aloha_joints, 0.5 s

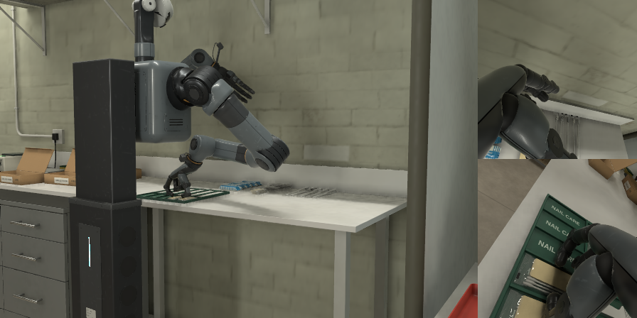R joints 31 37 -63 116 -126 58 165, 274 84 10, -3 -1 -100, 6 100 -1, 22, tips 17 20 107, 26 71 108, 6 45 63, -13 42 57. L joints 57 48 -19 100 -109 77 -87, 591 22 418, 7 -86 -51, -90 -28 35, 96, tips 17 13 122, 29 -106 123, 6 -107 125, -18 -107 121. Torso joints 752. Base. Camera -1078 -1301 308, 77 63 -8, 63 -78 0
[0.992, 0.843, -0.333, 1.739, -1.910, 1.338, -1.518, 1.00, 0.017, 0.013, 0.122, 0.029, -0.106, 0.123, 0.006, -0.107, 0.125, -0.018, -0.107, 0.121, 0.538, 0.637, -1.097, 2.030, -2.201, 1.018, 2.884, 0.23, 0.017, 0.020, 0.107, 0.026, 0.071, 0.108, 0.006, 0.045, 0.063, -0.013, 0.042, 0.057, 0.752, 0.000, 0.000, 0.000]

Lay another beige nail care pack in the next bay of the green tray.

[0.994, 0.843, -0.334, 1.739, -1.911, 1.339, -1.516, 1.00, 0.017, 0.013, 0.122, 0.029, -0.106, 0.124, 0.006, -0.107, 0.125, -0.018, -0.107, 0.121, 0.444, 0.653, -0.993, 2.092, -2.213, 1.025, 2.803, 0.24, 0.017, 0.020, 0.108, 0.026, 0.073, 0.109, 0.006, 0.045, 0.069, -0.013, 0.041, 0.062, 0.752, 0.000, 0.000, 0.000]
